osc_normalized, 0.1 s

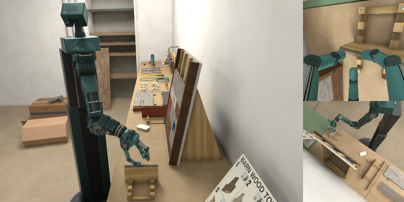R 617 83 985, 33 40 -85, -77 -41 -49, 36, tips 0 -26 152, 23 13 153, -23 13 152. Base. Camera 1419 -310 1589, -82 46 -34, 49 87 -2

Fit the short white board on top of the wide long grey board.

[0.004, -0.006, -0.007, 0.001, 0.005, -0.004, 0.51, 0.000, 0.000, 0.000, 0.000, 0.000, 0.000, 0.000, 0.000, 0.000, 0.000, 0.000, 0.000]
